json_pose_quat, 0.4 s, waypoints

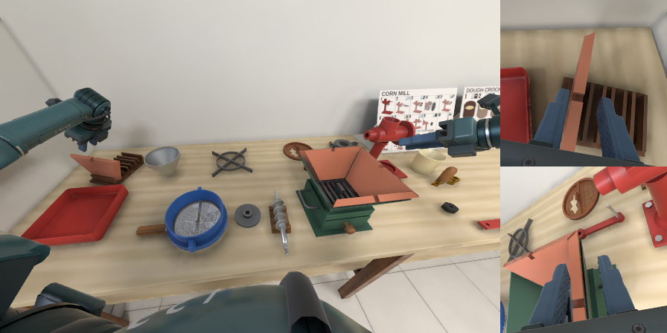R 606 -315 246, 52 59 -61, 38 -80 -45, 30. L 458 692 180, -1 66 -75, 100 3 1, 30. Base. Head 14 40. Camera 112 20 499, 74 18 -64, 24 -97 0
{"right": {"position": [0.606, -0.315, 0.246], "rotation": [0.294, -0.892, -0.108, -0.327], "gripper": 0.030}, "left": {"position": [0.458, 0.692, 0.180], "rotation": [0.249, -0.651, -0.672, -0.251], "gripper": 0.030}, "base": [0.000, 0.000, 0.000], "head": [0.242, 0.699]}

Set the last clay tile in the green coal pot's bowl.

{"left": {"position": [0.456, 0.717, 0.117], "rotation": [0.253, -0.649, -0.671, -0.252]}}
